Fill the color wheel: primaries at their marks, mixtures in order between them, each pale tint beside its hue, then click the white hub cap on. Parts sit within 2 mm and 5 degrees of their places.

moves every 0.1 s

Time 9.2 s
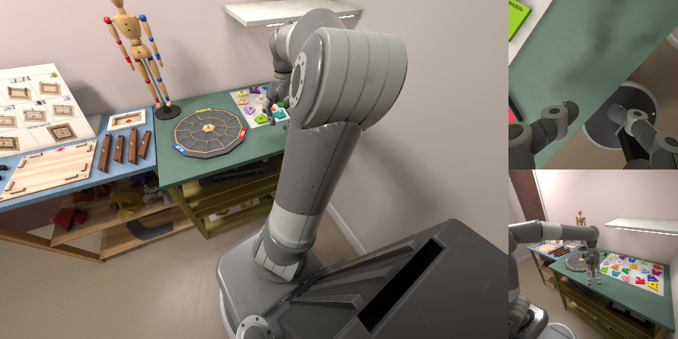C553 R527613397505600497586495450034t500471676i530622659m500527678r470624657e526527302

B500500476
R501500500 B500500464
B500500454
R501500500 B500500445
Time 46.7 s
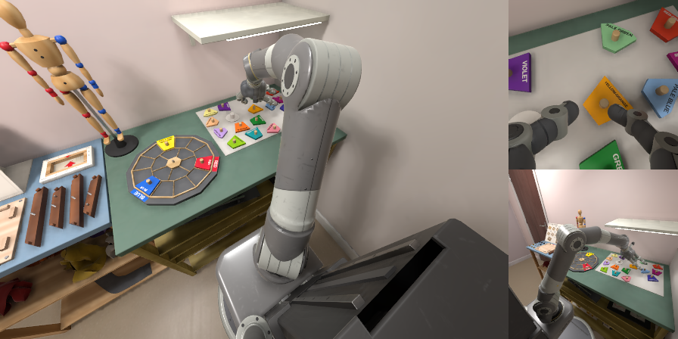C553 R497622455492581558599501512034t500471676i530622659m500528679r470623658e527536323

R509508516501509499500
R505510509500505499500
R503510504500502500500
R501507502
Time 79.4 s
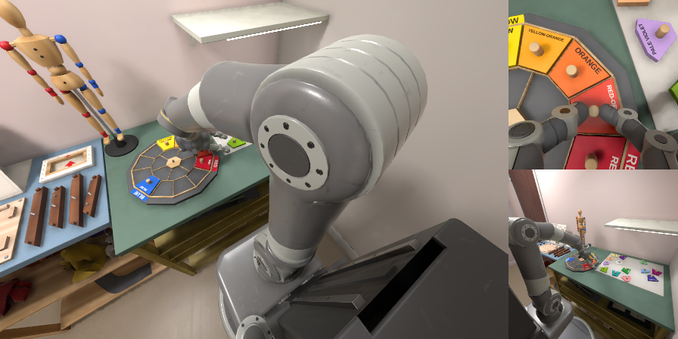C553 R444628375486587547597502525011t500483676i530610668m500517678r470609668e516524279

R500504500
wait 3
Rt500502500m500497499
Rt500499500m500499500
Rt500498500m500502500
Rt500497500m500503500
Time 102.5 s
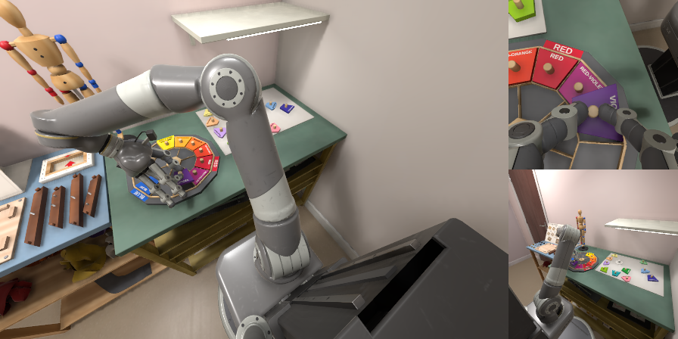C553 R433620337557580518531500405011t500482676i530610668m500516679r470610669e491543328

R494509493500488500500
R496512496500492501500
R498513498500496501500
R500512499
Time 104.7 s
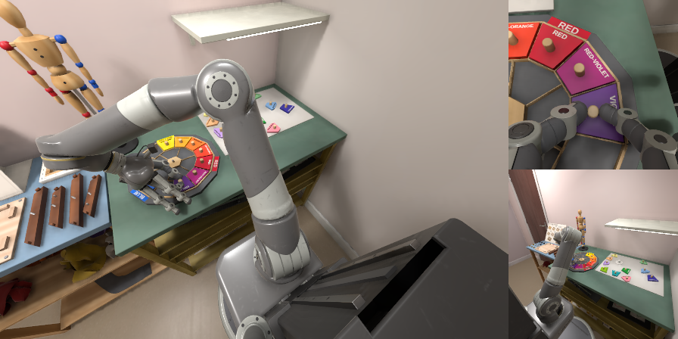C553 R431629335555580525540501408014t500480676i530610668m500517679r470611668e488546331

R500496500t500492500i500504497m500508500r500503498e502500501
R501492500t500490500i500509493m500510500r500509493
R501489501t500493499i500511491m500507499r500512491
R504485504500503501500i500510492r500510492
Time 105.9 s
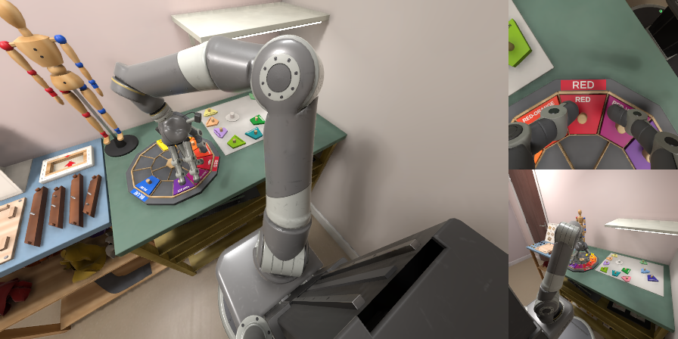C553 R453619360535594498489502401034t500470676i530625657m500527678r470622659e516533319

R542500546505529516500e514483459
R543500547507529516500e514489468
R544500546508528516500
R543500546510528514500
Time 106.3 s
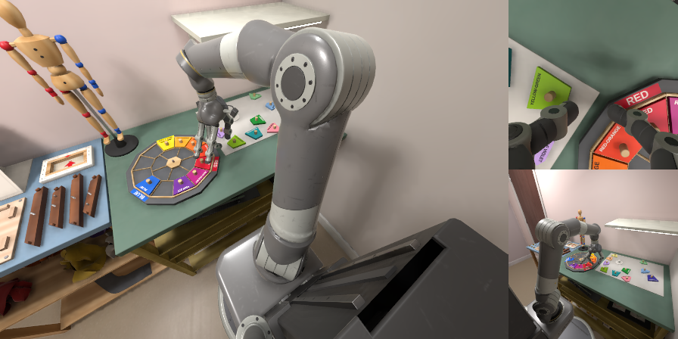C553 R471619380509600497446502416034t500470676i530625657m500527678r470622659e523528305

R543500545512529513500
R542501545512528511500
R542501545513526509500
R541501545512523507500
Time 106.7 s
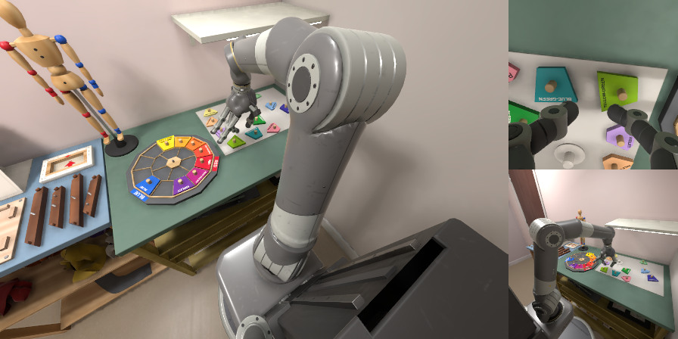C553 R490619402494599514415502447034t500470676i530625657m500527678r470622659e526527301

R541501544511520505500
R540502546510516503500
R539502546508512502500
R539501546506509501500e523513526
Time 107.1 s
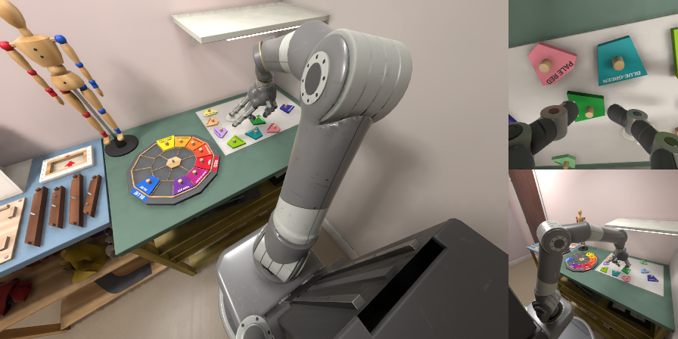C553 R509619422494595529404502472034t500470676i530625657m500527678r470622659e533530308

R540502547505506501500
R540502547503503500500
R539502547
R537502545
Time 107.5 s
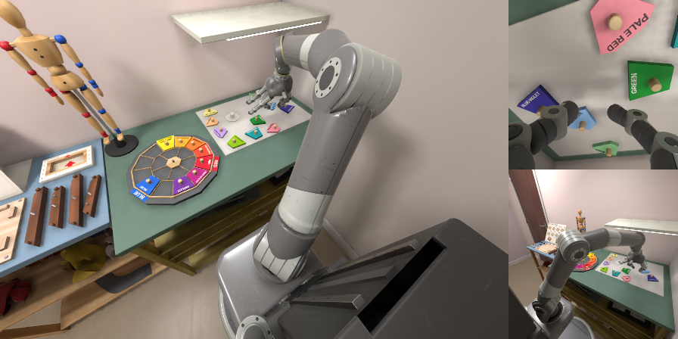C553 R527619443495594533402502478034t500470676i530625657m500527678r470622659e543539323

R536503543
R530503536
R523504528
R517505521
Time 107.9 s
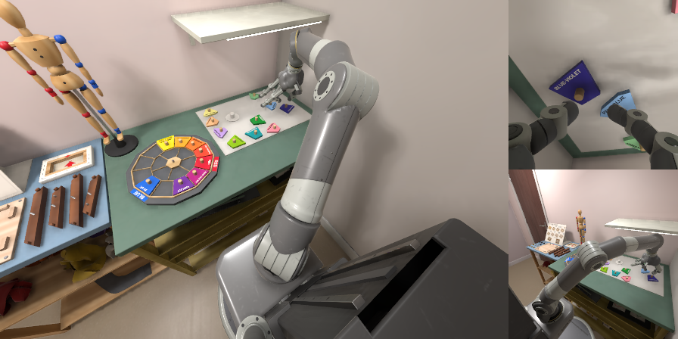C553 R541621459495594533403502478034t500470676i530625657m500527678r470622659e548551338

R511507515
R507509509
R503509503
R501506501
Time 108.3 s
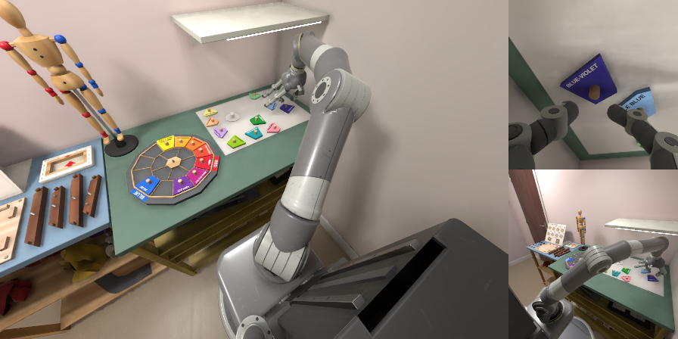C553 R545624464495594534403503478034t500470676i530625657m500527678r470622659e549555342

R500503500
hold
hold
Rr500502498
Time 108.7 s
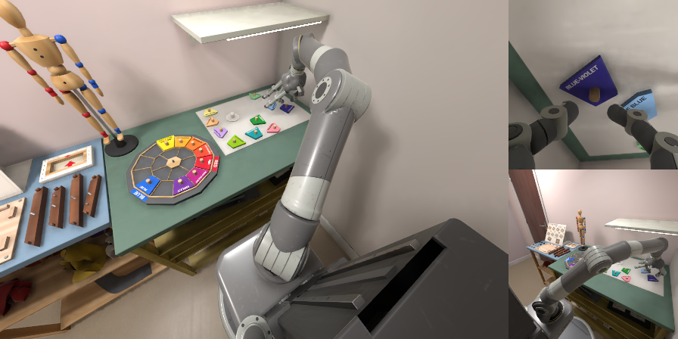C553 R545625464495594534403503478034t500470676i530625657m500527678r470622659e549555342

R500505500500501501500t500505500m500495500
R500510499
R500512499r500503497
R500510499t500505500m500495500
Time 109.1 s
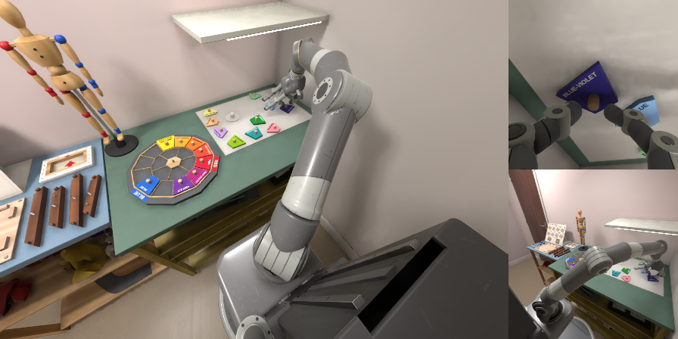C553 R545629464495594534402502479025t500475676i530625657m500523678r470621660e550555342

R500507500t500504500m500495500
R500505500t500504500
Rt500504500m500495500
R500501500t500504500m500495500
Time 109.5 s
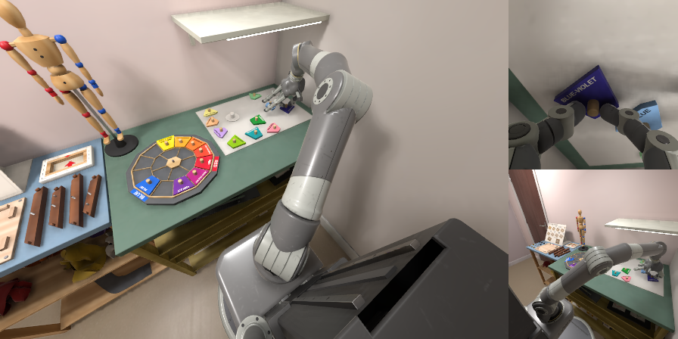C553 R545631464495594534402502479015t500479676i530625657m500517678r470621661e550556342

R500502500t500504500m500495500
R500503500t500504500m500495500
Rt500501499i500499501m500497499
Rt500502499i500496504m500496498r500501499
Ri500494505r500498501
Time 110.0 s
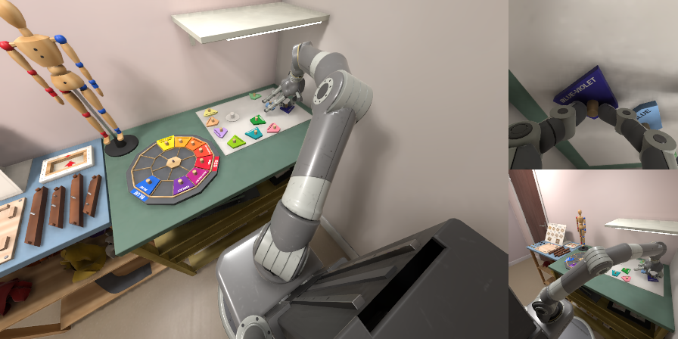C553 R545632464495594534402502479012t500480676i530623659m500515678r470620661e550556342

Rt500504499i500494505m500495498r500497502
R500501500i500496503
R500496500
R499489499i500501499r500503497
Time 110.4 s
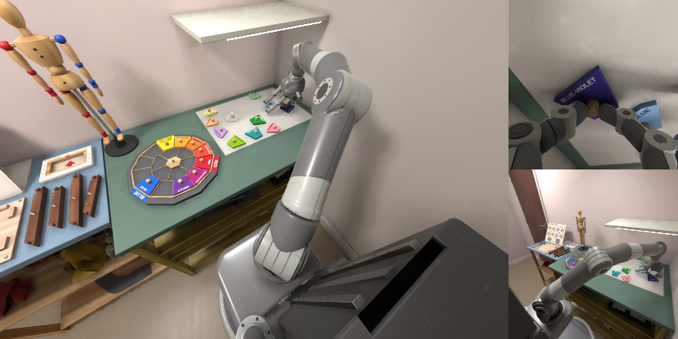C553 R545630464495594534402502479011t500481676i530613667m500515678r470612667e550556342

R496483496500501500500
R491482491500502500500
R485485484500503500500e495483484
R478488477500505500500e493478478
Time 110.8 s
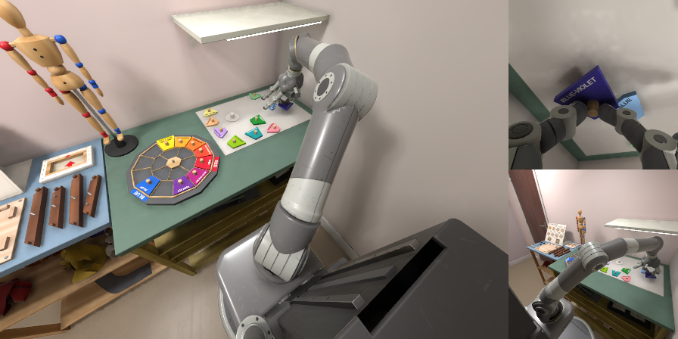C553 R540624458496594534402502483011t500481676i530612667m500515678r470611668e548551337

R470492470500507500500
R464495464500508500500
R460497459500508500500
R457498456499509500500
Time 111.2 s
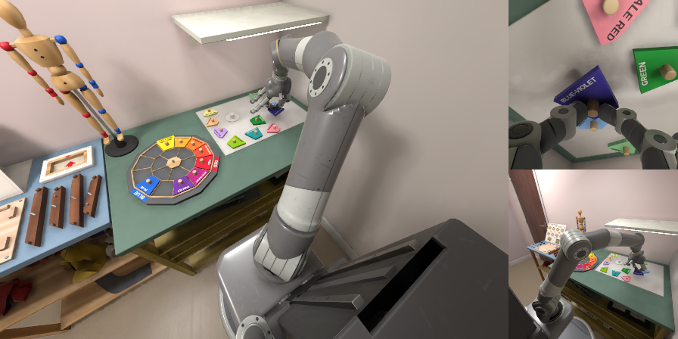C553 R524622442501594535400502495011t500481676i530612667m500515678r470610668e540538324

R456499455499509500500
R456499455499509500500
R457498456499509500500
R456499456499509500500
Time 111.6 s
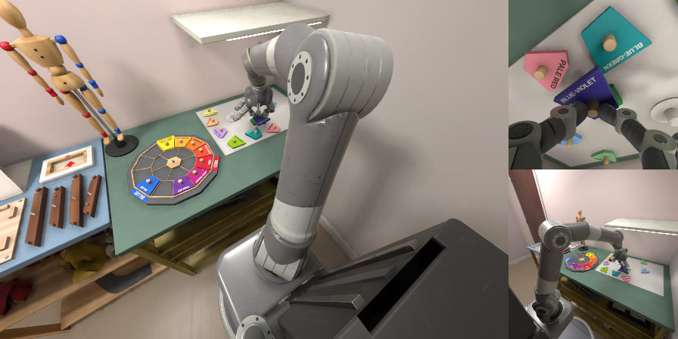C553 R507621424505594535400503508011t500481676i530612667m500515678r470610668e527529308

R456499456499510501500
R457498456499510501500
R457498456499509500500
R456499455499509500500
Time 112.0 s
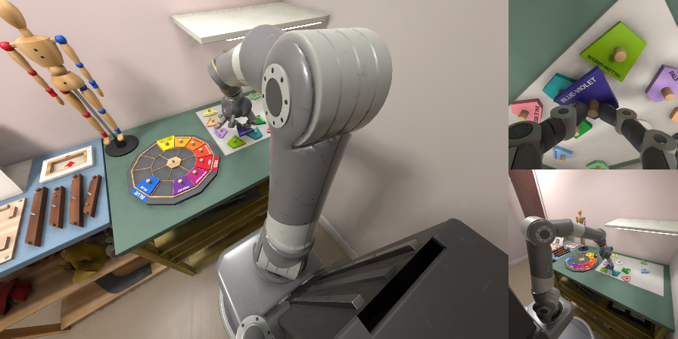C553 R485621402511594534403502524011t500481676i530612667m500515678r470610668e518525294

R456499456499509500500
R457499456499509500500
R457499456499510500500
R456499456499510501500
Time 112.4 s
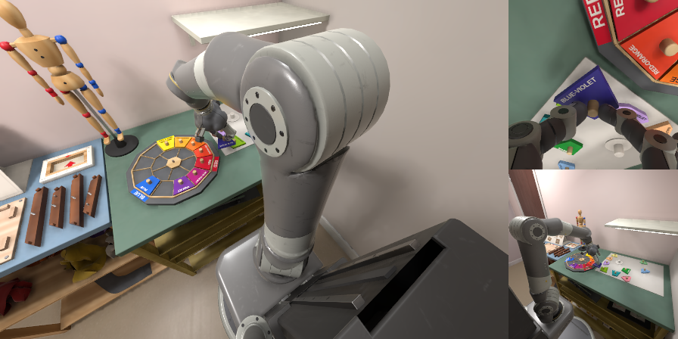C553 R468620384515594532407503537011t500481676i530612667m500515678r470610668e513525286

R456499456499509501500
R457499456499509500500
R457499457499509500500
R456499457499510500500e496503522
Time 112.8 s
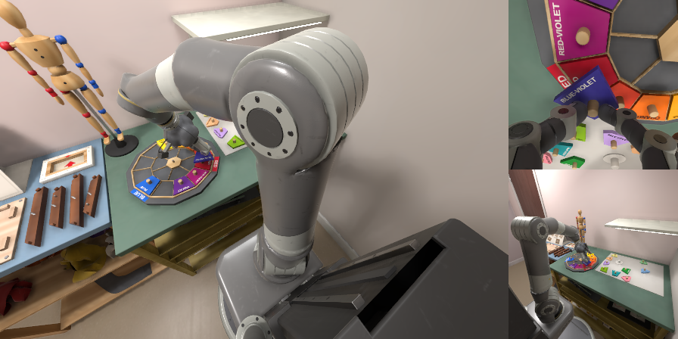C553 R446620362520594529414503552011t500481676i530612667m500515678r470610668e511525287

R456499456500510500500e494505529
R457499457500509501500e489507531
R459500458499509501500
R464501463499508500500
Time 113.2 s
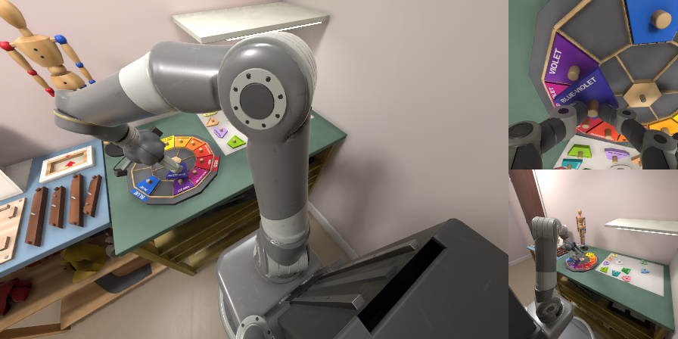C553 R428619342524594526423502564011t500481676i530612667m500515678r470610668e506528301

R470503470499506500500
R477505476499505500500
R484508484500504501500
R489511490500502501500
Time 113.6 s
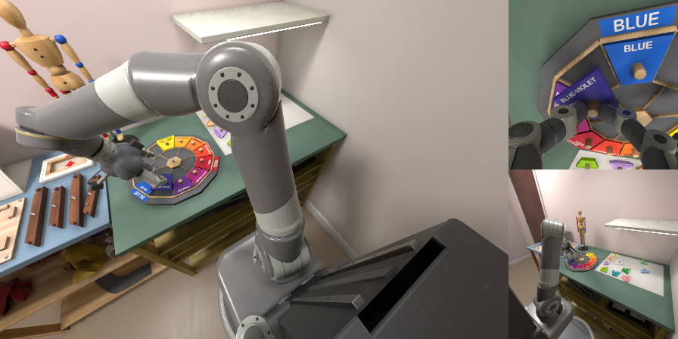C553 R419622333526594524428502569011t500481676i530612667m500515678r470610668e497531308

R494513494
R497513498
R500508499
hold
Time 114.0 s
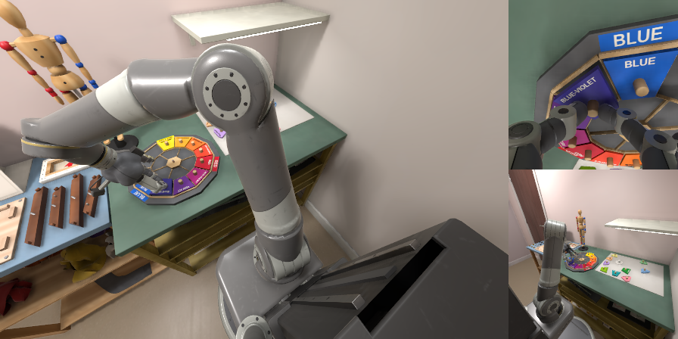C553 R418626331526594523428502569011t500481676i530612667m500515678r470610668e495533310

hold
hold
R499502501499501500500
R499503500
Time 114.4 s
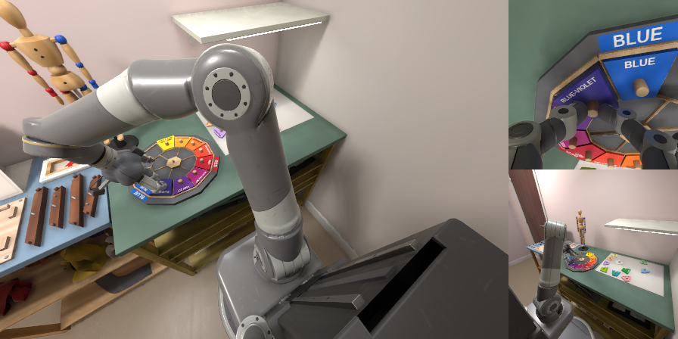C553 R418627332525594523428503570011t500481676i530612667m500515678r470610668e494533311

R499504500
R500504500
R500504500
R500504500
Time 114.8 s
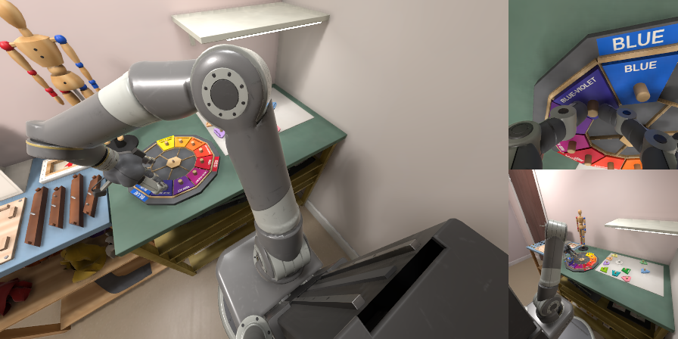C553 R417629331526594522428503570011t500481676i530612667m500515678r470610668e494534311

hold
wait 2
Rt500502500i500502498m500498500r500503498
R500501500t500499500i500501500m500499500r500501500
R500500500t500498500m500501500
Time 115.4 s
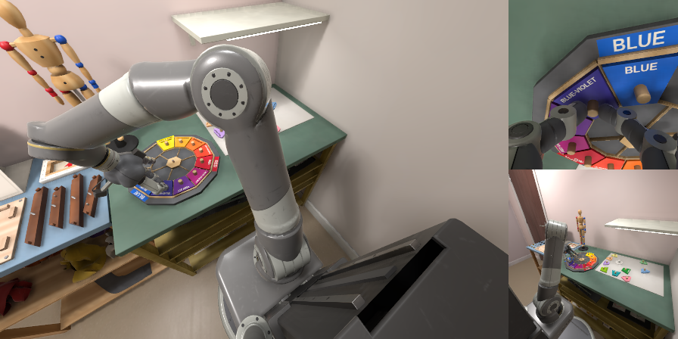C553 R417629332526594522428503570012t500481676i530611669m500516678r470611668e494534312

Rt500497500i500502499m500503500
R500498500t500496500m500504500r500498501
R501495500t500492500i500504497m500510500r500503498
R501492500t500492500i500508494m500509500r500509493
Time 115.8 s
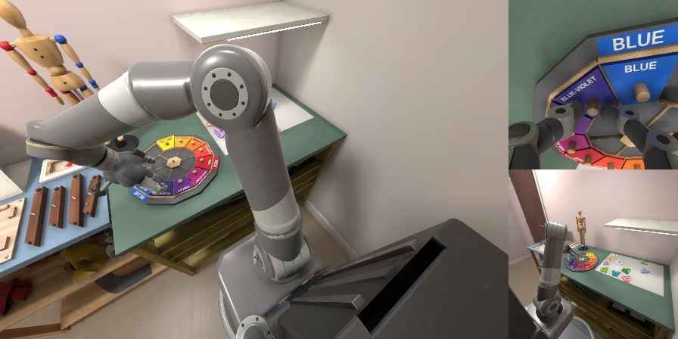C553 R417628331526594522428503570020t500477676i530613667m500520678r470610669e494533311

R501489501500501500500i500509492m500507500r500512491
R503485504500503500500i500508493r500510492e505498499
R509483508499506501500i500506495r500507494
R517486516498510502500m500501500
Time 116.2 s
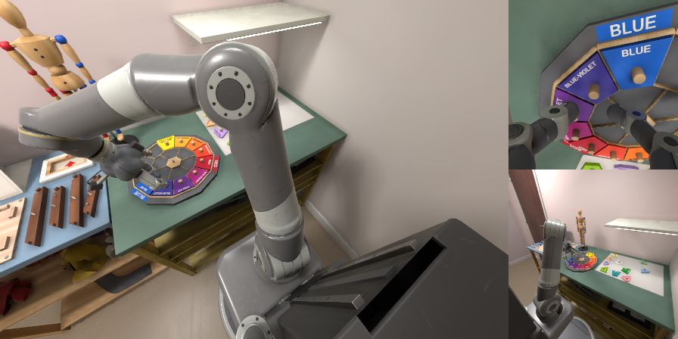C553 R419622333526594521432503573033t500471676i530623659m500527678r470623659e497532310

R524489522497515503500
R531494529497520505500r500502498
R538497535497525506500
R544499539497528506500
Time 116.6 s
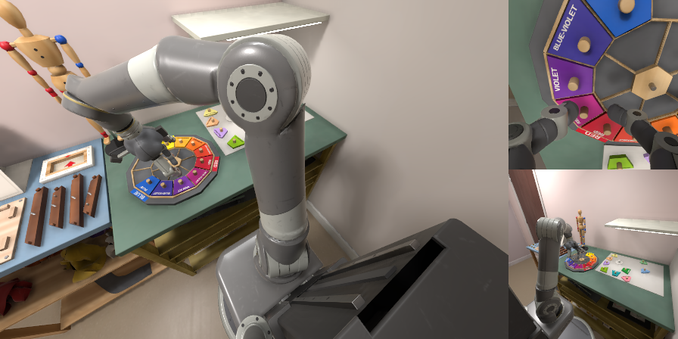C553 R433619346523597509456502590034t500470676i530625657m500527678r470622659e506529304

R547501542498529507500r500503497
R548501542499530508500
R548501541500530508500
R547501542501530508500
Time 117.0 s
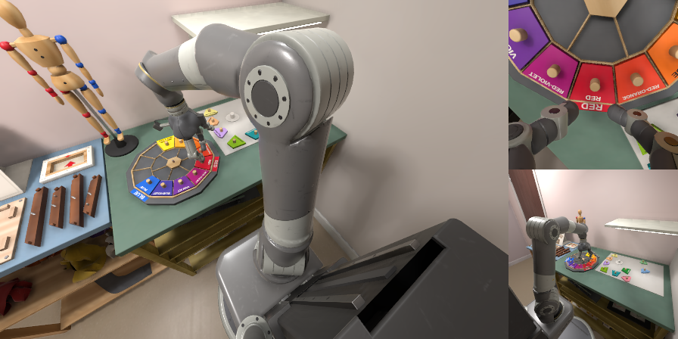C553 R453619364513599498501502600034t500470676i530624657m500527678r470622659e513526298

R547501541502529508500
R548501541503529507500
R548501541504530507500
R547501541505530507500r500504496e513501503
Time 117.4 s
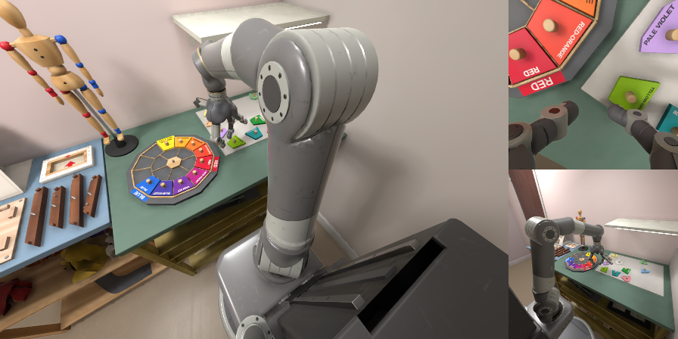C553 R474620383500600499546502589034t500470676i530624657m500527678r470622659e517526298

R546501540506529506500
R544501537506528505500
R539501534506525504500
R532503528506521503500
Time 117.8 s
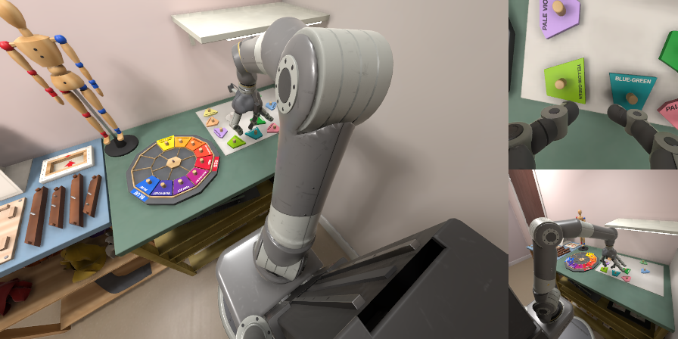C553 R493620400492599508579501562034t500470676i530624657m500527678r470622659e522527301

R525504522505516502500
R517506515504511501500
R511508510502507500500
R506509505501504500500
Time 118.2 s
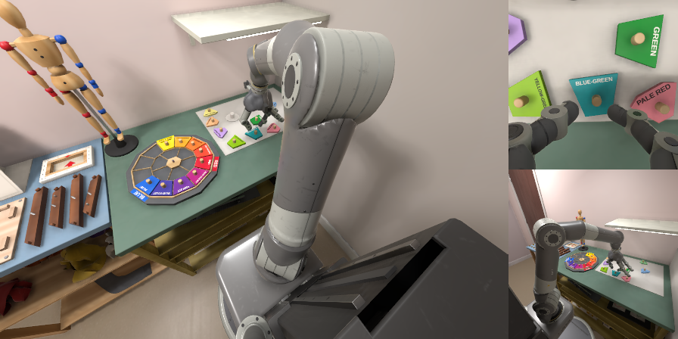C553 R502623407492599514589500546034t500470676i530624657m500527678r470622659e524528304

R502508502501502500500
R501505500
hold
hold
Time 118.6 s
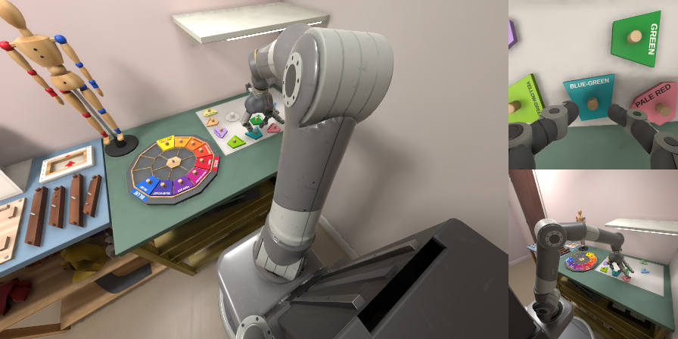C553 R503626408492599515590500544034t500470676i530624657m500527678r470622659e524528304

hold
R499505501t500505500m500495500r500502498
R499510501
R500511501t500505500m500495500
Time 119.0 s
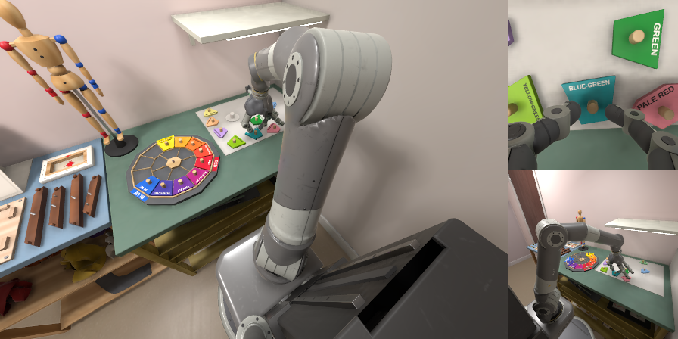C553 R502628408493599515590500544026t500474676i530624657m500524678r470621660e525528305

R500509500t500505500m500495500r500503497
R499507500t500505500m500495500
R499504500t500505500m500495500
R500502500t500505500m500495500
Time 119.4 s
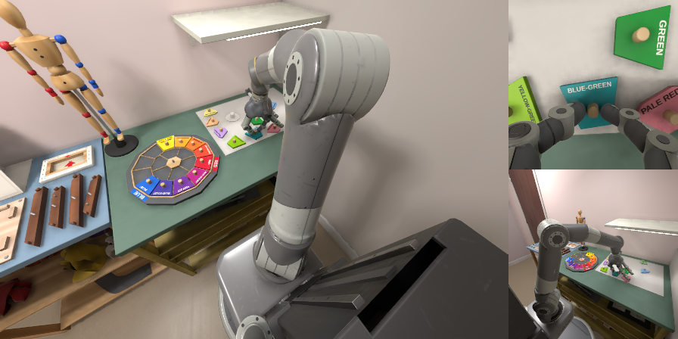C553 R502631408493599515590500544016t500479676i530624657m500518678r470621661e525529306

Rt500505500m500495500
R500502500t500505500m500495500
R500503500t500501499m500498499
Rt500502499i500498502m500494498r500502498
Ri500495504m500494497r500499501
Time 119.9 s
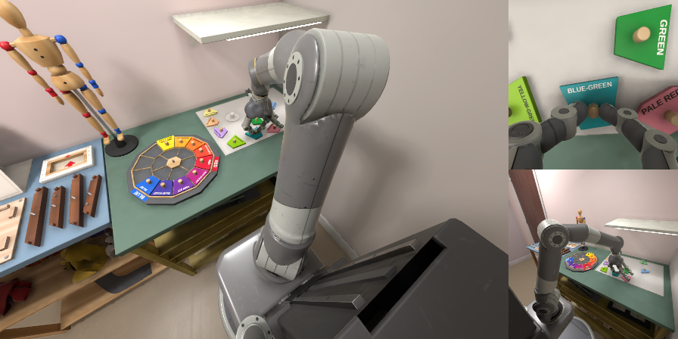C553 R502631408492598515590500544012t500481676i530624658m500516678r470620661e525529307

Rt500504499i500494505m500493498r500498502
Ri500495504r500498501
R500501500i500494505m500494498r500498501
R500496500500500500500
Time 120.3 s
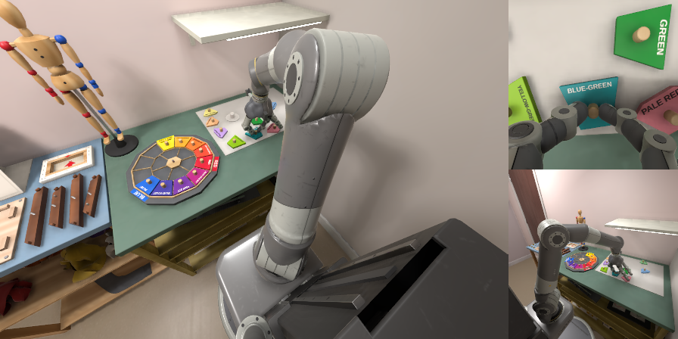C553 R502631408492599515590500544011t500482676i530617664m500516678r470616664e525529307

R499489499r500495504
R496483497500498500500i500499500r500493505
R490482494500496500500
R481486490500493500500i500501499r500498501
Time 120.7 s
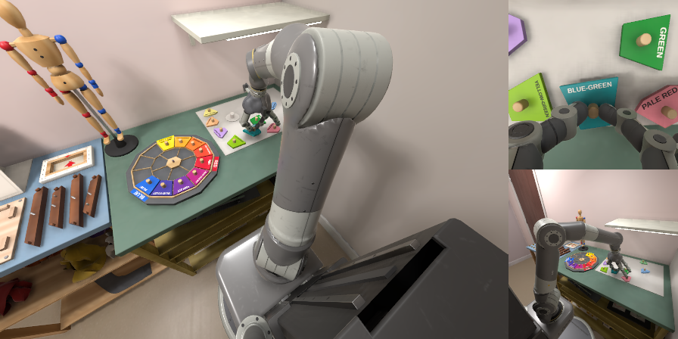C553 R499624406491598515588500548011t500482676i530614665m500516678r470610668e524528304

R473489485500490500500i500496502r500499501
R465492480500487500500
R458495476500484500500
R451497473500482500500i500498501r500500499
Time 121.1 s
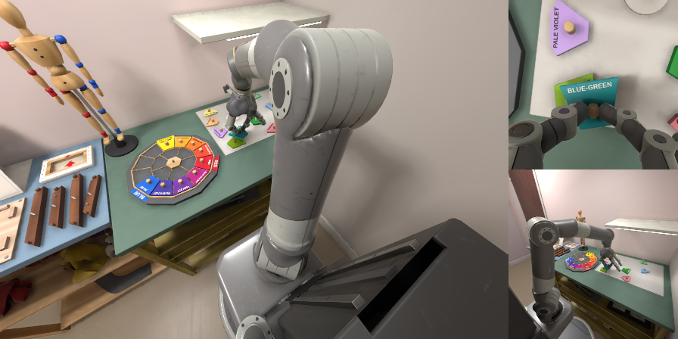C553 R485622398489598514578500563011t500482676i530610668m500516678r470610668e520526298

R448498472500480500500
R448499471499480500500
R447498471499480500500r500499500
R447498470500480500500e497500501
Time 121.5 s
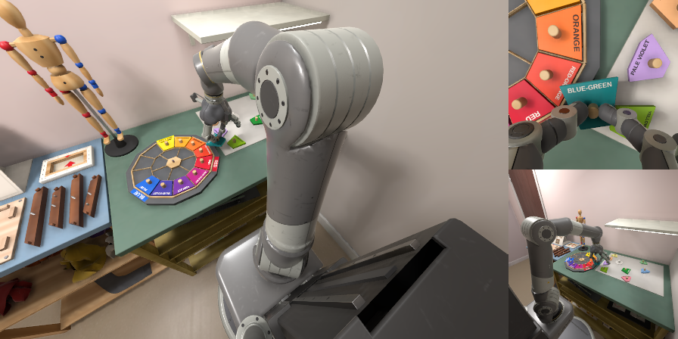C553 R458621383486599509551500586011t500482676i530609668m500516678r470609668e516526295

R447498470500480501500
R448498471500480501500
R447499471499480500500
R447499471499481500500
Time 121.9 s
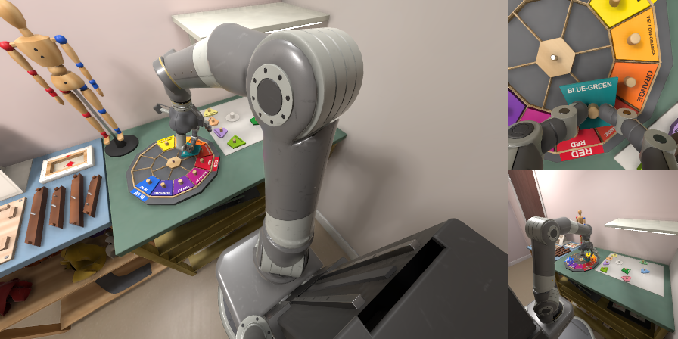C553 R435620370484599504523500597011t500482676i530609668m500516678r470609668e514526299

R447498472500481501500
R447498471500480501500
R447499471500480501500
R450499473500481501500e484512528
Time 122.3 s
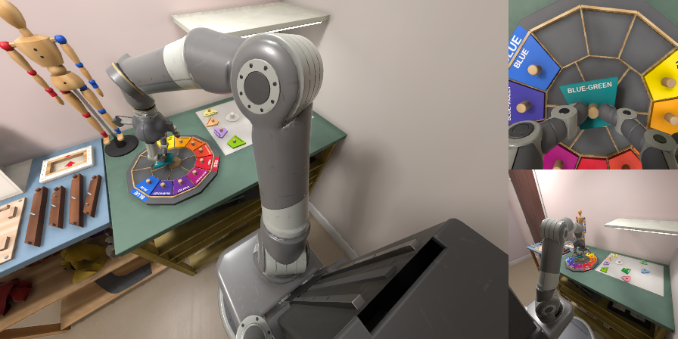C553 R411619357483599499492500600011t500482676i530609668m500516678r470609668e509530309

R455499474500483501500e482513527
R464502480500487501500
R471505484500490501500
R480508489500492501500
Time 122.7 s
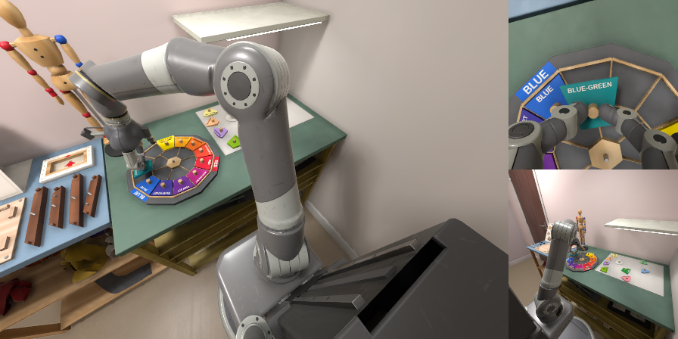C553 R396621348484599496473499596011t500482676i530609668m500516678r470609668e501535319

R487510493500495500500
R493512496500498500500
R497513499500499501500
R500508500
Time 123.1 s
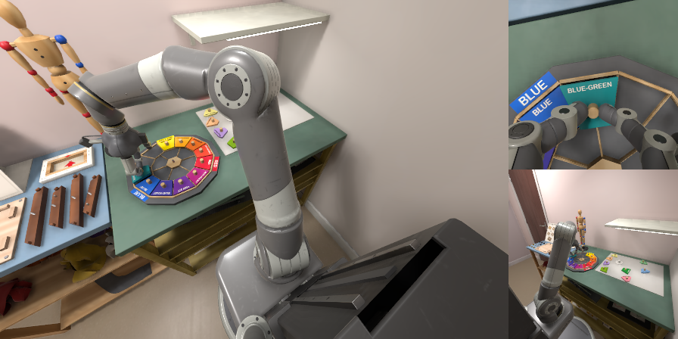C553 R393626347484599495469500595011t500482676i530609668m500516678r470609668e497537322

hold
hold
hold
R500502501498500500500
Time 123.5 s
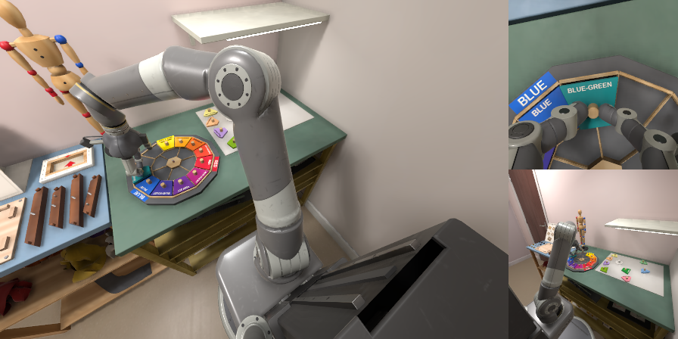C553 R393626347483598495469500595011t500482676i530609668m500516678r470609668e497537322

R500503502497500499500
R500504502
R500505500
R500504499
